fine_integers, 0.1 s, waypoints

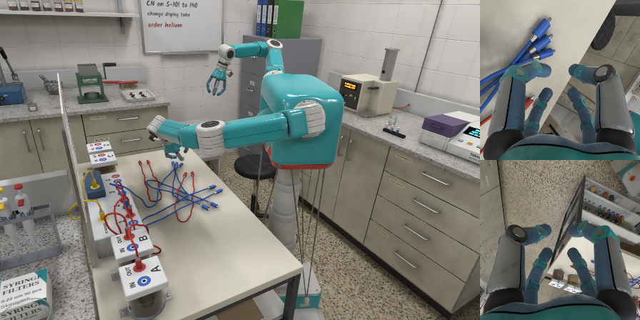R 331 -443 245, 29 0 -96, 1 100 0, 34, tips 0 -24 124, 24 0 123, 0 24 123, -24 0 123. L 486 -24 77, -28 -57 -77, 39 -81 45, 34, tips 0 24 123, 24 0 123, 0 -24 123, -23 0 123. Base. Camera 366 1202 649, -10 -89 -44, -99 10 4
33061,-44289,24474,102,28454,15,3379,0,-2364,12371,2351,0,12328,0,2355,12315,-2352,0,12327,48643,-2400,7674,25022,4040,-5244,3384,0,2373,12316,2362,0,12289,0,-2351,12310,-2346,0,12333,0,0,0

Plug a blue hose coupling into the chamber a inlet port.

33015,-44247,24500,253,28419,-7,3390,0,-2366,12369,2378,0,12354,0,2368,12347,-2380,0,12354,48452,-4391,6674,25482,5535,-4404,3365,0,2329,12330,2381,0,12358,0,-2398,12355,-2329,0,12298,-19,5,-10
